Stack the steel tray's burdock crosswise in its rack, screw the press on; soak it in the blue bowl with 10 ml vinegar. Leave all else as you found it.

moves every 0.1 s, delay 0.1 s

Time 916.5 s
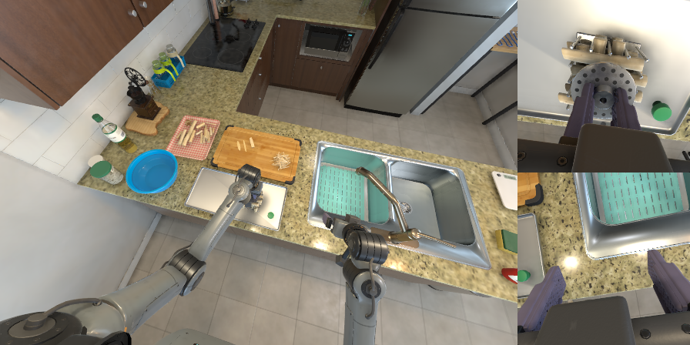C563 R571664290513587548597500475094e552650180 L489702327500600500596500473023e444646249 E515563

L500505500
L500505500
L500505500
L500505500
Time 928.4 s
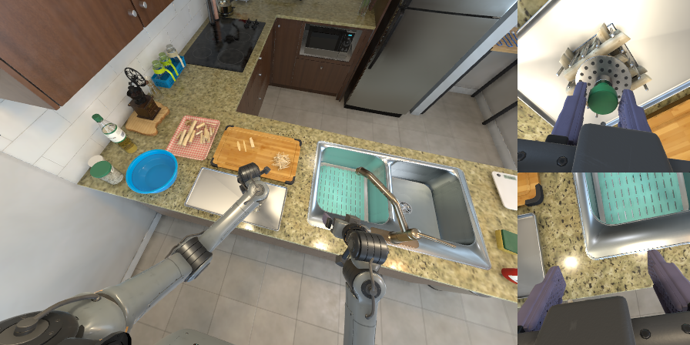C563 R571664290513587548597500474094e552650180 L489699327501600500443500582038e449642258 E515563

L500500500500489500500
hold
hold
hold
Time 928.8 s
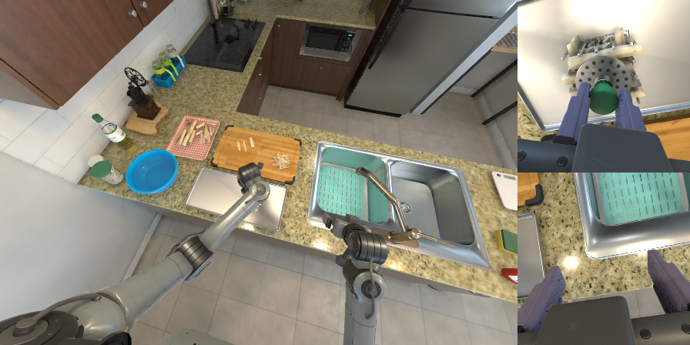C563 R571664290513587548597500475094e552650180 L489699327501600500422500562030e449642258 E515563

hold
hold
L500500500500524500500
L500500500500548500500
L500500500500555500500
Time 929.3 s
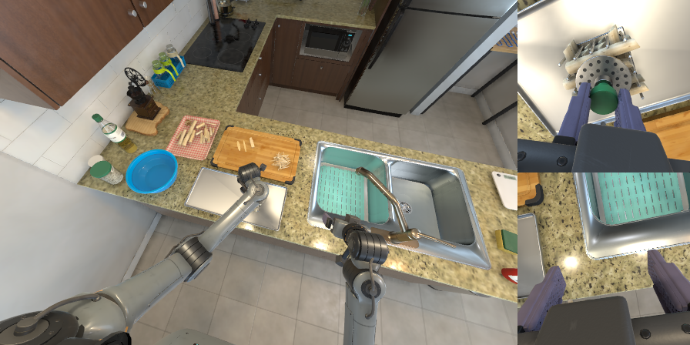C563 R571664290513587548597500475094e552650180 L489699327501600500440500580030e448642257 E515563

L500500500500555501500
L500500500500555500500
L500500500500555500500
L500500500501556500500
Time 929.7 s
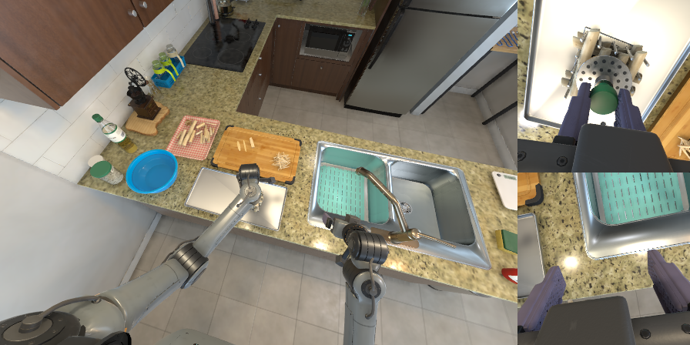C563 R571664290513587548597500475094e552650180 L489699327500600500521500598030e445645253 E515563

L500500500500555500500
L500500500500555500500
L500500500501555500500
L500500500500555500500
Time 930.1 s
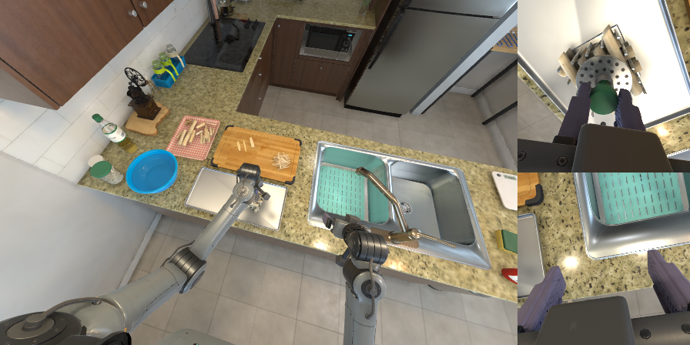C563 R571664290513587548597500475094e552650180 L489699327500600500588500548030e444646250 E515563

L500500500500555500500
L500500500501555500500
L499500500500555500500
L499500500500555500500
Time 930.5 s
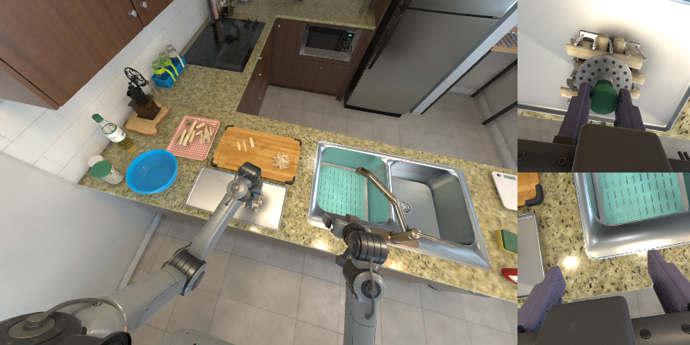C563 R571664290513587548597500475094e552650180 L489699327500600500594500466030e444646249 E515563

L499500500500555500500
L499500500500555500500
L499500500500555499500
L499500500500555499500
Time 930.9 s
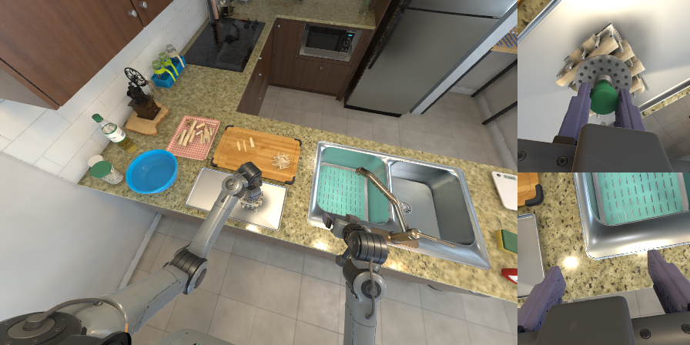C563 R571664290513587548597500475094e552650180 L489699327500600500536500407030e445646249 E515563

L500500500500555500500
L500500500500555500500
L500500500500555500500
L499500501500555500500e507493514
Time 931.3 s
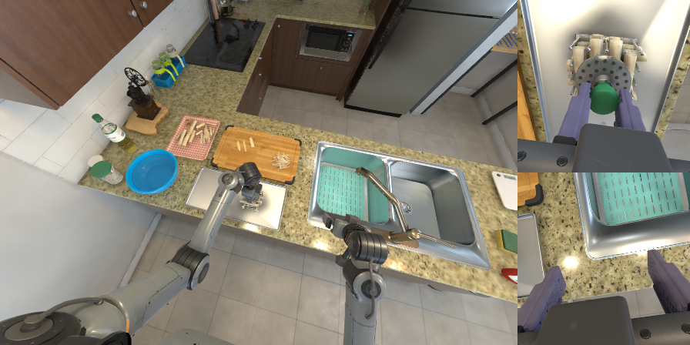C563 R571664290513587548597500475094e552650180 L489699327500600500453500412030e447645252 E515563

L499500501500555500500
L500500501500555500500e504495511
L500500500499547500510e501498504
L500500500499508500508
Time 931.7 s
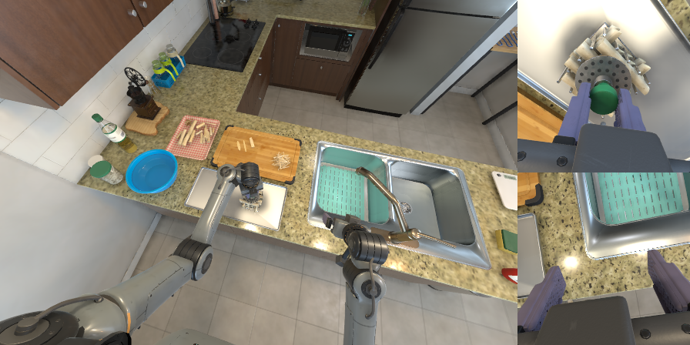C563 R571664290513587548597500475094e552650180 L489699327500600500403500476030e449642257 E515563

L500500500500466500500
L500500500500447500500
L500500500499444500500
L500500500500444500500
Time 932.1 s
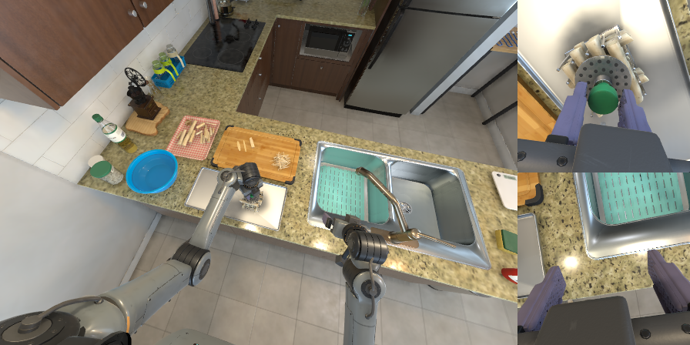C563 R571664290513587548597500475094e552650180 L489699327500600500426500433038e448644254 E515563

L500500500500445500500
L500500500500445500500
L500500500500445500500
L500500500500445500500
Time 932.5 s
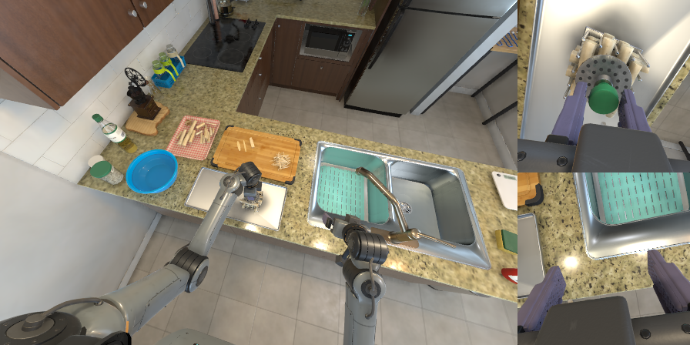C563 R571664290513587548597500475094e552650180 L489699327500600500502500400038e446645250 E515563

L500500500500445500500
L500500500500445500500
L500500500500445500500
L500500500500445501500
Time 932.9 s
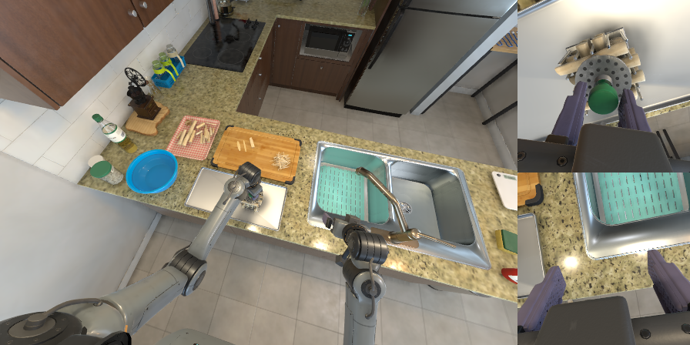C563 R571664290513587548597500475094e552650180 L489699327501600500577499436038e445646249 E515563

L500500500500445501500
L500500500500445500500
L500500500500445500500
L500500500500445500500
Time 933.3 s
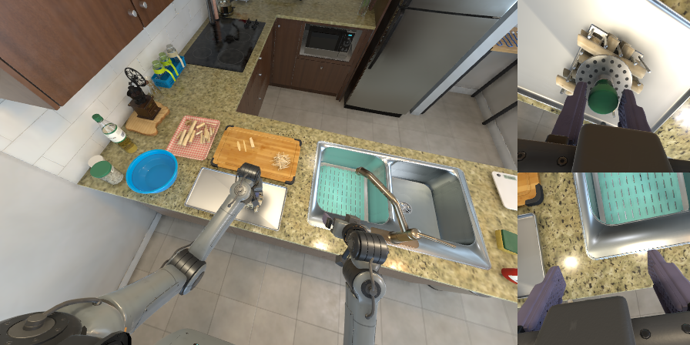C563 R571664290513587548597500475094e552650180 L489699327500600500599500515038e444646249 E515563

L500500500500445500500
L500500500500445500500
L500500500500445500500
L500500500500445501500
